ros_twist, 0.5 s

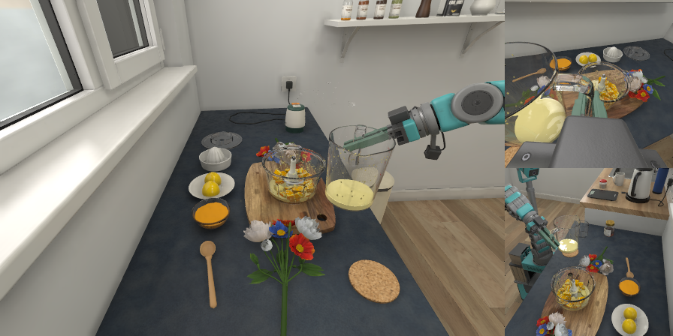R 387 -401 978, 81 -32 -50, -38 -93 -2, 10. Camera 616 138 1258, 1 -85 -53, -100 1 -3

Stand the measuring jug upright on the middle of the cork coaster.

twist: {linear: {x: 0.003, y: 0.179, z: -0.128}, angular: {x: 0.01, y: 0.00, z: 0.51}}
gripper: {position: 0.000}
